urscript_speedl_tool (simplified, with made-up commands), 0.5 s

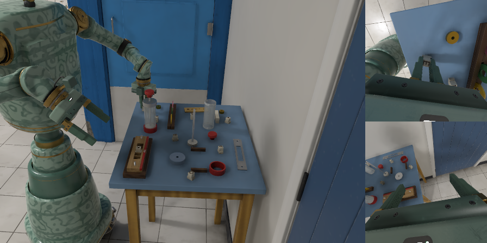R -221 450 712, 77 63 -7, -9 0 -100, 110. L -165 687 1304, 0 100 1, 92 0 -39, 16. Base. Camera 717, 2 51 86, 100 -3 0

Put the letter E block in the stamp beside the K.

right: speedl(in_tool([0.000, 0.000, 0.000, 0.00, 0.00, 0.00]), a=5)
right: rq_move(0)
left: speedl(in_tool([-0.077, 0.003, -0.134, 0.00, -0.01, 0.94]), a=5)
left: rq_move(255)
set_base([0.000, 0.000, 0.000])
